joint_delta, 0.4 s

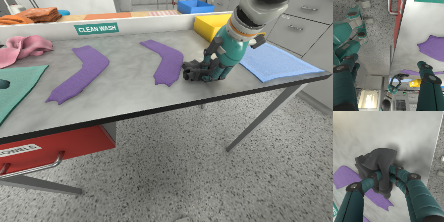R joints 101 60 -123 117 47 -46 -78, 464 -230 826, 41 -2 -91, -91 0 -41, 11, tips 0 -22 147, 12 6 148, -12 6 149. L joints -59 140 34 109 -12 34 -14, 362 240 902, 0 -58 -81, 100 0 0, 126, tips 0 75 145, 12 -74 147, -12 -74 147. Torso joints 482. Base. Head -15 50. Camera 182 -20 1033, 62 -17 -77, -26 -97 0

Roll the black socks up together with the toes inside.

R556497472479678537377489t500516494i500486494m500490494 L501500500500500500500500 B500500500 E500500
